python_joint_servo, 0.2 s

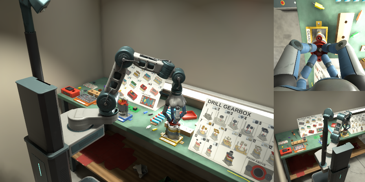R joints 48 10 14 101 -1 65 -11, 370 -439 134, 0 0 -100, 69 -72 0, 24, tips 0 -23 156, 22 0 156, 0 21 156, -22 0 156. Torso joints 577. Base. Camera -611 -928 791, 72 56 -41, 62 -79 1
arm.servo_j([0.837, 0.175, 0.243, 1.763, -0.009, 1.133, -0.194])
arm.gripper.move(0.024)
arm.move_thumb(0.000, -0.023, 0.156)
arm.move_index(0.022, 0.000, 0.156)
arm.move_middle(0.000, 0.021, 0.156)
arm.move_ring(-0.022, 0.000, 0.156)
torso.move(0.577)
base.move(0.000, 0.000, 0.000)

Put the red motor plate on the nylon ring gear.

arm.servo_j([0.837, 0.176, 0.246, 1.770, -0.009, 1.123, -0.195])
arm.gripper.move(0.010)
arm.move_thumb(0.000, -0.014, 0.152)
arm.move_index(0.007, 0.000, 0.149)
arm.move_middle(0.000, 0.005, 0.148)
arm.move_ring(-0.008, 0.000, 0.149)
